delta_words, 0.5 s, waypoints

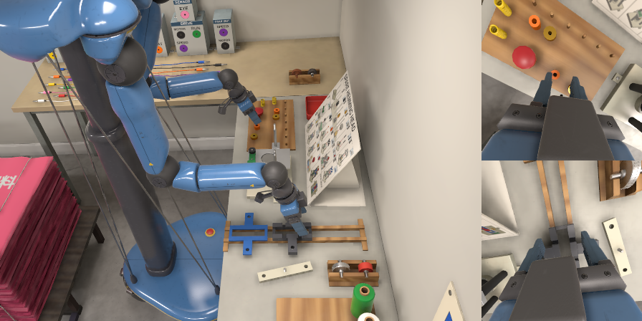R 87 1099 850, 34 94 -2, -5 0 -100, 74. L -45 1096 1373, 38 92 11, 29 0 -96, 38. Base. Camera 1175, -6 69 72, 100 9 0

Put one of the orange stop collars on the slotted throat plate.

L right 1 down 8 away 14 tipaway 1 ccw 10 tipright 1 B500500500
